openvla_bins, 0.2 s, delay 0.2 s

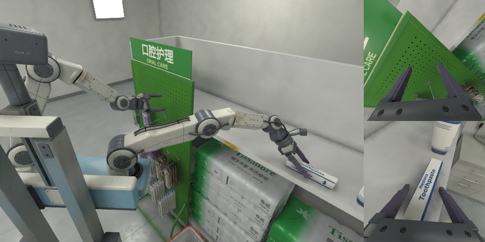R 529 200 831, 63 77 5, -49 45 -74, 80. L -109 -98 1028, 67 -8 74, 32 93 -19, 68. Camera 627, 1 -85 -52

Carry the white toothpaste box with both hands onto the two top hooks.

128 128 128 128 128 128 108 128 128 128 128 128 128 217
